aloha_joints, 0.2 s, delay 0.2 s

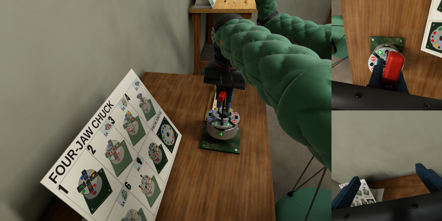R joints 56 76 3 131 -102 82 57, 552 -456 1308, 94 16 -29, 4 -93 -37, 110. L joints 119 31 -99 119 114 -83 -30, 581 -8 1001, 0 0 -100, 90 -43 0, 15. Torso joints 480. Camera 711 543 1416, 6 -79 -61, -100 -2 -8
[2.069, 0.538, -1.733, 2.084, 1.989, -1.454, -0.528, 0.13, 0.970, 1.330, 0.058, 2.280, -1.783, 1.434, 1.003, 1.00, 0.480]

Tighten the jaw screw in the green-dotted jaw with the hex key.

[2.188, 0.515, -1.865, 2.083, 2.052, -1.349, 0.352, 0.00, 0.972, 1.330, 0.056, 2.279, -1.783, 1.434, 1.003, 1.00, 0.480]
